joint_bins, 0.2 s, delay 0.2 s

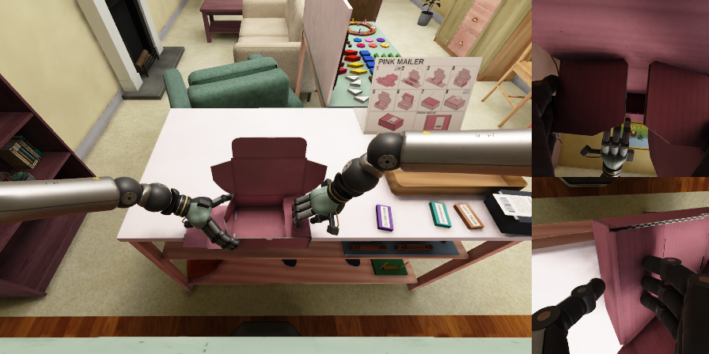R joints 92 47 -116 116 -46 -2 64, 454 -121 873, 3 37 -93, -2 93 37, 37, tips 0 -25 145, 23 30 147, 0 30 147, -23 29 147. L joints 75 54 -117 100 -14 29 -43, 454 94 847, -4 -85 -53, 100 -3 -3, 126, tips 0 94 133, 23 -69 147, 0 -72 147, -23 -70 146. Torso joints 764. Base. Head 0 52. Camera 130 1 1484, 62 0 -79, 0 -100 0

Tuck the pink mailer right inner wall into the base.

128 112 126 127 115 116 145 63 128 129 128 128 129 128 128 128 128 128 128 128 128 128 128 129 128 128 128 255 128 128 128 128 128 128 128 128 128 128 128 128 127 128 128 128 128 128
